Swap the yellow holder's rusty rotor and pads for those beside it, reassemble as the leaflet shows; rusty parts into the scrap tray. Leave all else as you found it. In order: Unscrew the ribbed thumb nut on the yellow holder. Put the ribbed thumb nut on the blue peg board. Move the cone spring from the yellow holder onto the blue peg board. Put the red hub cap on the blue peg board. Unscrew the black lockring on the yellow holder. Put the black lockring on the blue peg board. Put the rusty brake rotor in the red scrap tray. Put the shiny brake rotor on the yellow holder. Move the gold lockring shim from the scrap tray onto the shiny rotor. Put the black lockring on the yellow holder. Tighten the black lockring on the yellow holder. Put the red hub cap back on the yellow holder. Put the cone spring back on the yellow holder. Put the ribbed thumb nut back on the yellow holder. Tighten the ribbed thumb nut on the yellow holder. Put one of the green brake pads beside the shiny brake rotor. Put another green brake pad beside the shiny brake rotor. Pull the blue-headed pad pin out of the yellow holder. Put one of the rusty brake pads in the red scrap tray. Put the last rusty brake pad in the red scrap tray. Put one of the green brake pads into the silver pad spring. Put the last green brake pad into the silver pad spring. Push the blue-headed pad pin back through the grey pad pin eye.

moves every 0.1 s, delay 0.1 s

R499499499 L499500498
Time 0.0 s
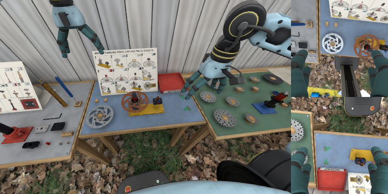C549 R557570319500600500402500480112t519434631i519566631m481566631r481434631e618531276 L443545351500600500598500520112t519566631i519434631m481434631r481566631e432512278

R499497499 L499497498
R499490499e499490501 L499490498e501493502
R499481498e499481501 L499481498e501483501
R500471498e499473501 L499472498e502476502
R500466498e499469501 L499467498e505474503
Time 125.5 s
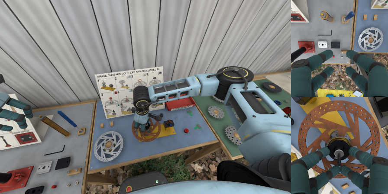C549 R500628314500600500463500407032t519476630i519524631m481506625r481496625e574556314 L400574290500600500598500520023t519520631i519480631m481480631r481520631e376540221

R501499488501434500500t500513497i500479494m500499501r500501501
R504499488501429500500t500507499i500488497m500507504r500493504e499494500
R506500488500427500500t499506499i500489497m500508503r500493503e501492500 Le500500501
R508500490500427500500i500490498m500508503r500492503e504491500
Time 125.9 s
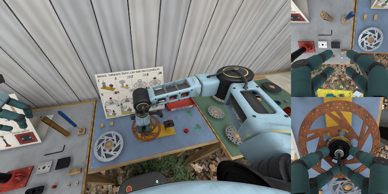C549 R499628311500600500527500404033t519475631i519524631m481508627r481494626e574556314 L400574290500600500598500520023t519520631i519480631m481480631r481520631e376540221

R509500491500427500500t500505499i500491498m500507502r500494502
R511500493500427500500m500504501
R512500495500427500500t500507498i500488497m500499499r500501499
R512500498500426500500t500509498i500485496m500495498r500505498
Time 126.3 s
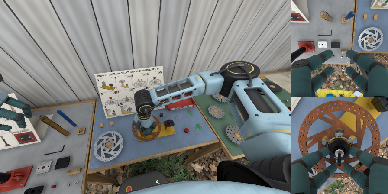C549 R502626308500600500588500453034t519475631i519525631m481516630r481486629e576552314 L400573291500600500598500520023t519520631i519480631m481480631r481520631e376540222

R512500500500426500500t500510498i500483496m500493498r500506498e509493498
R512500502500426500500i500483495r500505498e510493498
R511500505500427500500m500497499e509493497
R510500507500427500500t500507498i500486496m500502500r500498500e508495498
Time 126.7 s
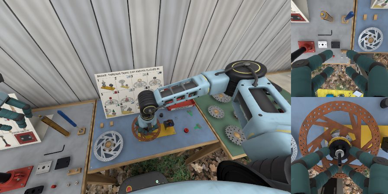C549 R505627308500600500595500532033t519476631i519525632m481511628r481491627e579551313 L400574291500600500598500520023t519520631i519480631m481480631r481520631e376540221

R508500508500427500500t500505499i500489498m500505502r500495502e506494498
R506500510500426500500t499502500i500494499m500510503r500490504
R504500511500426500500i500495499m500509503r500491503
R501500511500426500500t500504499i500492498m500505501r500496501
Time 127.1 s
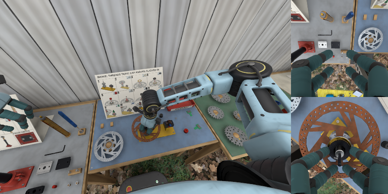C549 R508629310500600500542500591034t519475631i519525632m481514629r481488628e581550312 L400575291500600500598500520023t519520631i519480631m481480631r481520631e376541221

R499500511500427500500t500506498i500489497m500499499r500502499
R497500510500427500500t500508498i500486496m500494498r500506498
R495500509500427500500t500511497i500482495m500490497r500510497
R493499508500426500500t500513497i500479494m500489496r500511496
